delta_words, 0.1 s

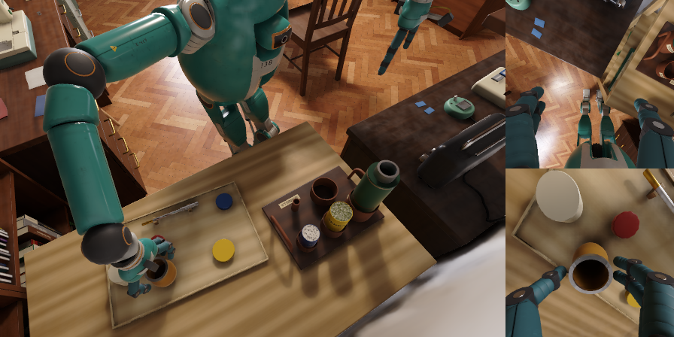R -257 661 128, 1 100 0, 39 0 92, 67, tips 0 -43 145, 12 42 146, -12 42 147. L 375 450 647, 0 100 0, -61 -1 -79, 126, tips 0 75 145, 12 -74 147, -12 -74 147. Base. Camera 742, -3 84 53, 100 3 0

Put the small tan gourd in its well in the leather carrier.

R down 4 tipaway 0 close 5t500503500i500497500m500497500 L right 0 B500500500
